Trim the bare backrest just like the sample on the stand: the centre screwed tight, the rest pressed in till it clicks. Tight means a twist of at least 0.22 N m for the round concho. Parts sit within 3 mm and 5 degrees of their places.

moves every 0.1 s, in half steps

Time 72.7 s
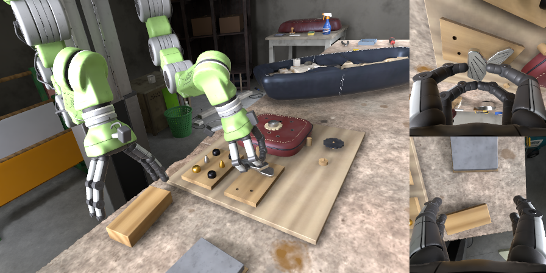C528 R452587358519595474432493427126t518426647i518574647m482574647r482426647e400563431 L522600394535593487535500594027t519520631i518477631m482494630r482506630e472561470

L553490591t500493496i500511495m500508495r500492495
Re501502498 L553490591t500492496i500512495m500509495r500491495e511516555
Re501504498 L551490592i500513494m500510494r500490494e511512553
L551490592
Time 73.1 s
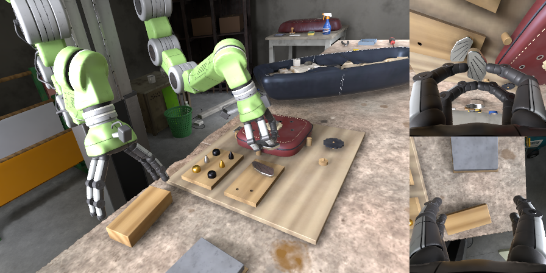C528 R452587358519594473432493427126t518426647i518574647m482574647r482426647e400564430 L534598413534593487535501594027t519520631i518477631m482494630r482506630e474565482

L553492591
L553492591
L553490591
L551490592
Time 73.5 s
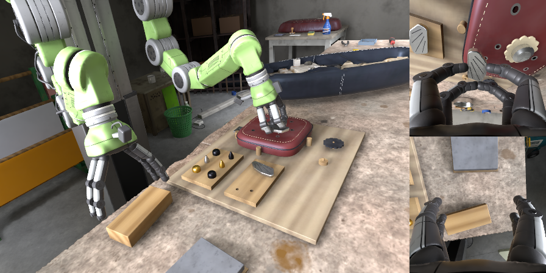C528 R452587358519595474432493427126t518426647i518574647m482574647r482426647e400564430 L545597432534593487535501594027t519520631i518477631m482494630r482506630e476568492

L551490592
L550490590
L550492588
L546494583
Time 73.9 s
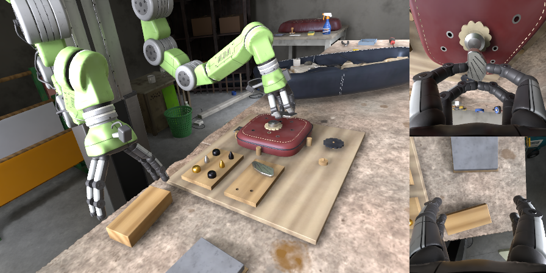C528 R452587358519595474432493427126t518426647i518574647m482574647r482426647e400564430 L556595451534593487535500594027t519520631i518477631m482494630r482506630e478569500

L534506563
L522518542
L510524522
L503522510
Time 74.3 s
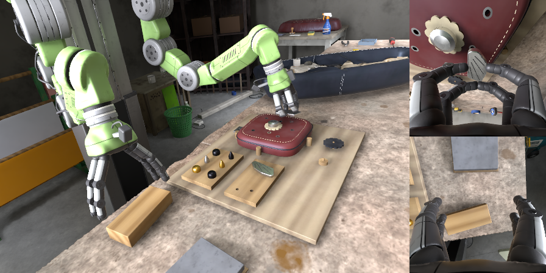C528 R452587358519595473432493427126t518426647i518574647m482574647r482426647e400564430 L561599458534593487534500594027t519520631i518477631m482494630r482506630e479570504

L501512502
hold
hold
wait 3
L496498501
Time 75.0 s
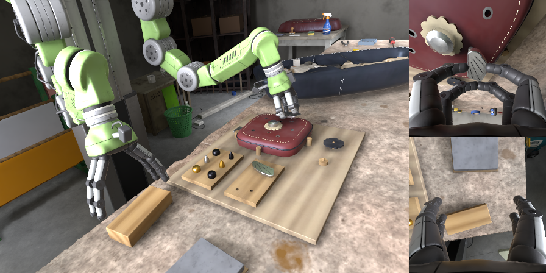C528 R452587358519595473432493427126t518426647i518574647m482574647r482426647e400564430 L561600459534593488534500594027t519520631i518477631m482494630r482506630e479571504

hold
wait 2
L498500501
L499504498500504500500
L499506498500506500500
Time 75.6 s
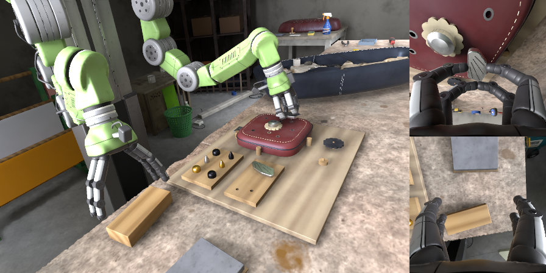C528 R452587358519595473432493427126t518426647i518574647m482574647r482426647e400564430 L561601458534593487535500594027t519520631i518477631m482494630r482506630e479571504

L498506501
L499506502
L499506502
L498506501
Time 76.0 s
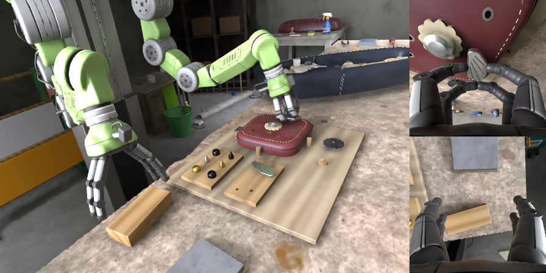C528 R452587358519595473432493427126t518426647i518574647m482574647r482426647e400564430 L561602458534593487537500593027t519520631i518477631m482494630r482506630e479572505

L498508501
L498508501
L499506502
L499504502
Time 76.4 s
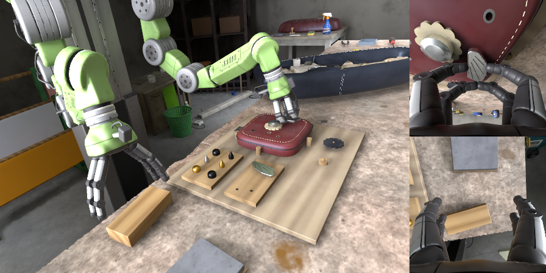C528 R452587358519595473432493427126t518426647i518574647m482574647r482426647e400564430 L561604458534593487537500593027t519520631i518477631m482494630r482506630e478572505

hold
hold
Lt500496498i500506498m500505497r500495497
Lt500499500i500501500m500501500r500499500
Lt500501500i500499500m500499500r500501500
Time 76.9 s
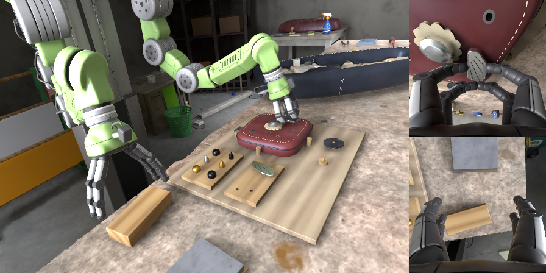C528 R452587358519595473432493427126t518426647i518574647m482574647r482426647e400564430 L561605458534593487537500593028t519520631i518476631m482494631r482507631e478572505

Lt500502500i500499500m500498500r500502500
L498500501t500503500i500498500m500498500r500502500
Lt500503500i500498500m500497500r500503500
Li500496500m500492500r500508500
Li500497500m500488500r500511500
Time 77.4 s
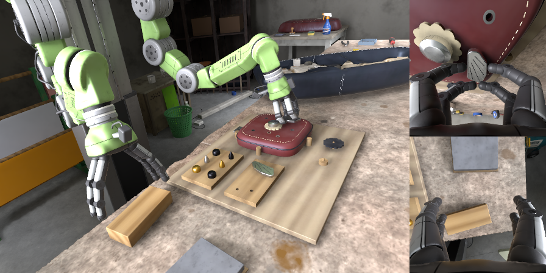C528 R452587358519595473432493427126t518426647i518574647m482574647r482426647e400564430 L561605458534593487537500593034t519524631i518473631m482490631r482511631e478572505

Lt500499500
Lm500494500
L498496501t500503500i500495501m500493500r500507500
L498490501t500502500m500495500
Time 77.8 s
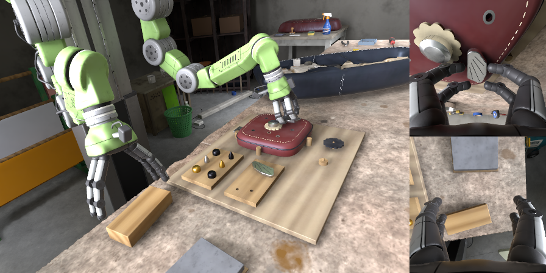C528 R452587358519595473432493427126t518426647i518574647m482574647r482426647e400564430 L561605458534593487537500593037t519524631i518471631m482479631r482520631e478572505

L499484502i500497500
L499482502i500501499
L498484507i500503499
L497488518i500504500
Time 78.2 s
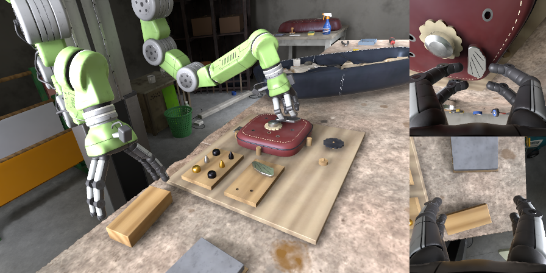C528 R452587358519595473432493427126t518426647i518574647m482574647r482426647e400564430 L561602458534593487537500593041t519525631i518469631m482476631r482524631e478572505

L494496524i500504500
L495500526i500505500
L496502522
L497504511
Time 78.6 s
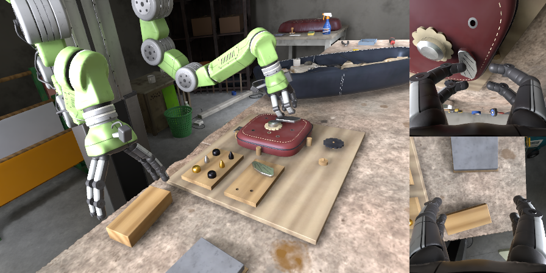C528 R452587358519595473432493427126t518426647i518574647m482574647r482426647e400564430 L560601463534593487537500593036t519525631i518474631m482476631r482525631e477572507

L499504502
hold
hold
hold
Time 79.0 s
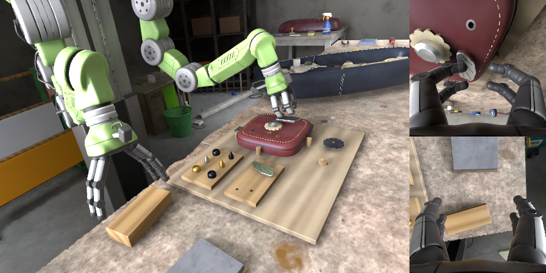C528 R452587358519595473432493427126t518426647i518574647m482574647r482426647e400564430 L560602464534593487537500593034t519525631i518475631m482476631r482525631e477572507

hold
L499504502
L499510502
L498512501
L499516502
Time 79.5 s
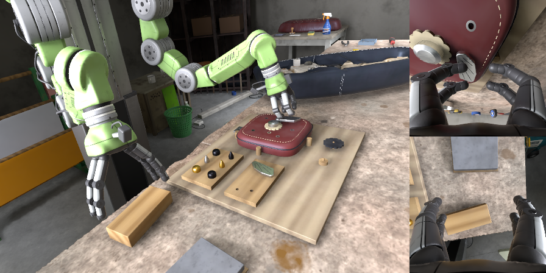C528 R452587358519594473432493427126t518426647i518574647m482574647r482426647e400564430 L560603463534593486537500593033t519525631i518476629m482476631r482525631e476573508

L499520502
L499524504500500500500
L497526505i500499504
L498526507i500498505
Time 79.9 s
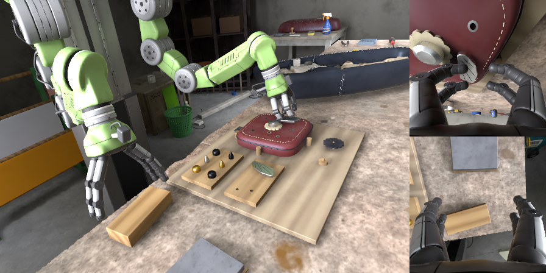C528 R451587358519594474432493427126t518426647i518574647m482574647r482426647e400564430 L560604463534593485537501593032t519525631i518477626m482476631r482525631e476573508

L498528507i500497507
L498530507
Li500496509
Li500495509
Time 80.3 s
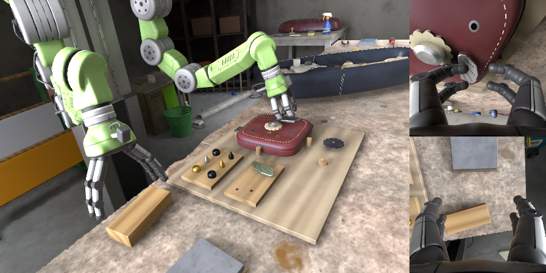C528 R451587358519594473432493427126t518426647i518574647m482574647r482426647e400564430 L560604463534593485536502593031t519525631i518478626m482476631r482525631e477573508

Li500494510
Li500493511
L498528509t500502500i500489511m500497500r500503500
L498518509t500504500i500485511m500495500r500504500
L500504508i500484510r500504500
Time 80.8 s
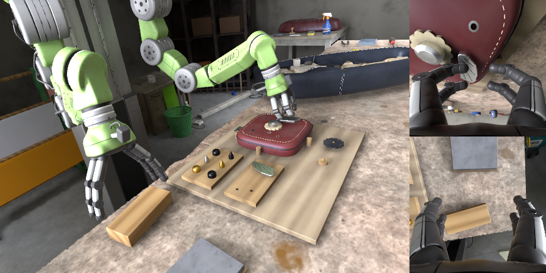C528 R451587358519594473432493427126t518426647i518574647m482574647r482426647e400564430 L560603463534593485537502593034t519527631i518477629m482473631r482527631e477573508

L499478504i500483509
L496456493503502497500i500483507
L483454468501508498500i500492501
L467468441501516498500i500506495
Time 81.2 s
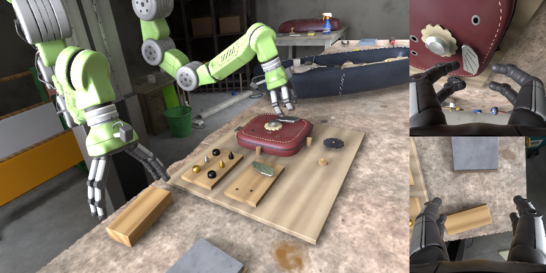C528 R452587358519595473432493427126t518426647i518574647m482574647r482426647e400564430 L559597461533593485539501592052t519529631i518461637m482471631r482529631e478571506

L455488421499520498500i500510494
L452500410500522500500i500508495
L452506405500524500500
L452506405500524500500
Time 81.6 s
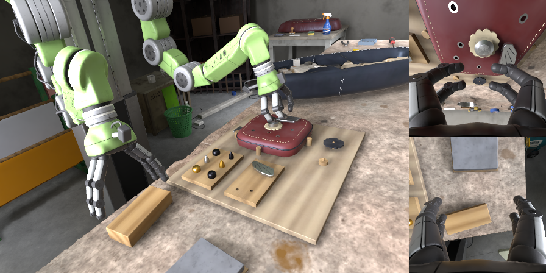C528 R452587358519594473432493427126t518426647i518574647m482574647r482426647e400564430 L549596442531593481553499585043t519529631i518470631m482471631r482529631e477570500

L452506405498524501500
L451504406498524501500
L451506406498524501500
L451506406498524501500
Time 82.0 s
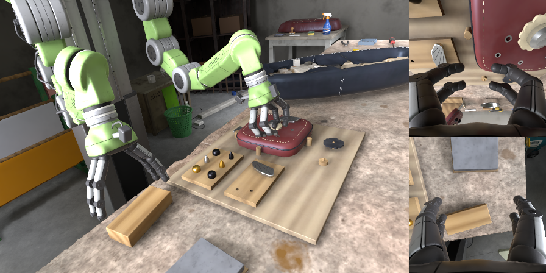C528 R452587358519595473432493427126t518426647i518574647m482574647r482426647e400564430 L538597421527593476567499574043t519529631i518470631m482471631r482529631e476568491

L453506407498524501500
L455508413498524501500
L465520435498518501500
L478530458498510501500
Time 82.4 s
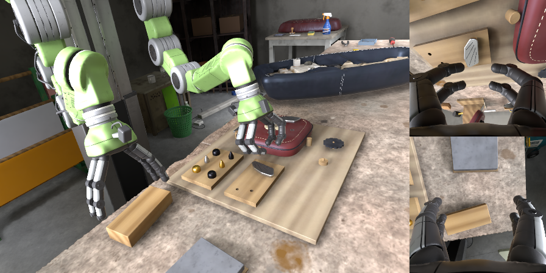C528 R452587358519595473432493427126t518426647i518574647m482574647r482426647e400564430 L529600403523593472578499562043t519529631i518470631m482471631r482529631e476566482

L490532480498506501500
L496526495
L499516502
hold
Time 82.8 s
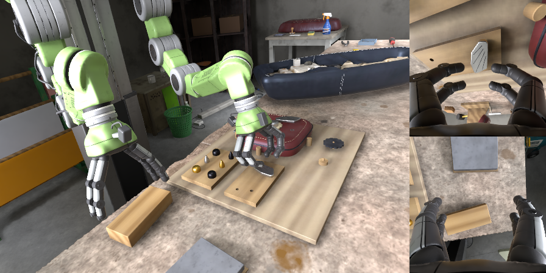C528 R452587358519595473432493427126t518426647i518574647m482574647r482426647e400564430 L527606399522593471580500560043t519529631i518470631m482471631r482529631e475567482

hold
L501498502
L501500502
L501506502
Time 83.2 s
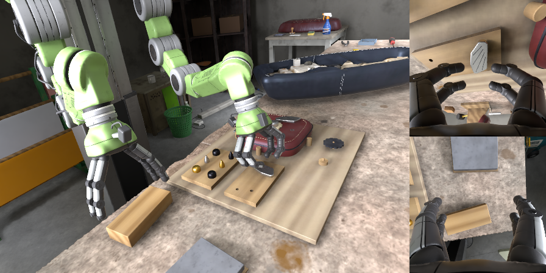C528 R452587358519595474432493427126t518426647i518574647m482574647r482426647e400564430 L528606399522593471580500560043t519529631i518470631m482471631r482529631e475567482

L501514504
L501520504
L501524502
L501522502
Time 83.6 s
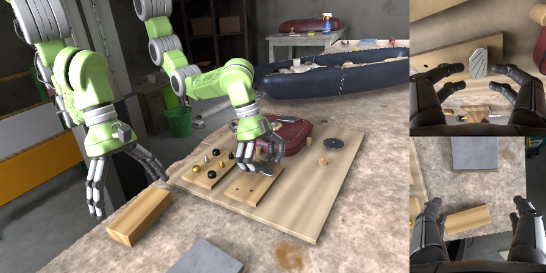C528 R452587358519595473432493427126t518426647i518574647m482574647r482426647e400564430 L528611400522593471580500560043t519529631i518470631m482471631r482529631e475568482

L499516502
L499508502
hold
Lt500496500i500503500m500503500r500497500
Lt500494500i500505500m500505500r500495500
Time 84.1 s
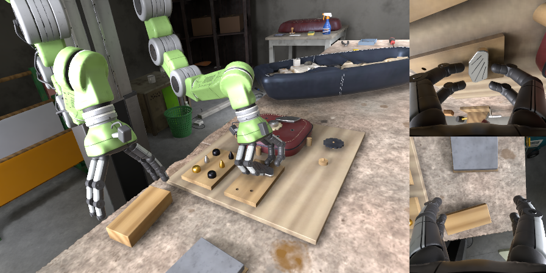C528 R452587358519595473432493427126t518426647i518574647m482574647r482426647e400564430 L528612399522593471580500560042t519528631i518471631m482471631r482529631e475569483

Lm500505500r500495500
Li500505500m500505500r500495500
Lt500503500i500505500m500505500r500495500
Li500505500m500505500r500495500
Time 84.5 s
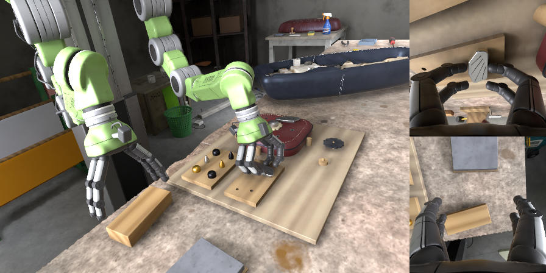C528 R452587358519595474432493427126t518426647i518574647m482574647r482426647e400564430 L528613399522593471580500560032t519524631i518476630m482477631r482522631e475569483

Li500505500m500505500r500495500
Li500505500m500505500r500495500
Li500505500m500505500r500495500
Li500499500m500505500r500495500
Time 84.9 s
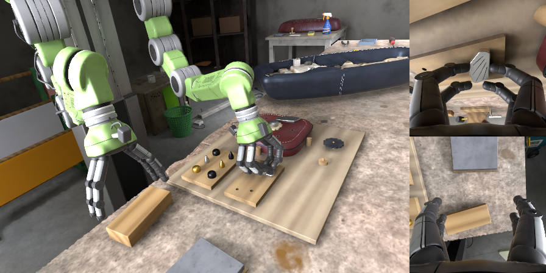C528 R452587358519595474432493427126t518426647i518574647m482574647r482426647e400564430 L528613399522593471580500560030t519526630i518480630m482483631r482516631e475569482

L501502504i500499500m500505500r500495500
Lm500505500r500495500
Lm500505500r500495500
Lm500505500r500495500
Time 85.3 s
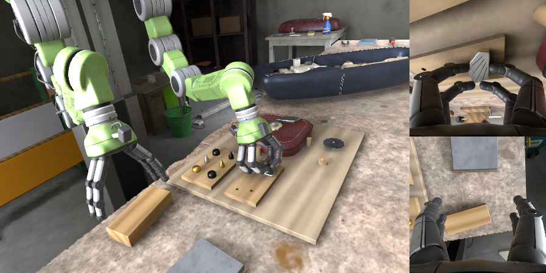C528 R452587358519595473432493427126t518426647i518574647m482574647r482426647e400564430 L528613399522593471580500560031t519526630i518479630m482489631r482511631e475569483

Lm500505500r500495500
Lm500505500r500495500
Lt500494500i500503499m500503498r500497498
Lt500491498i500507497m500506495r500494495
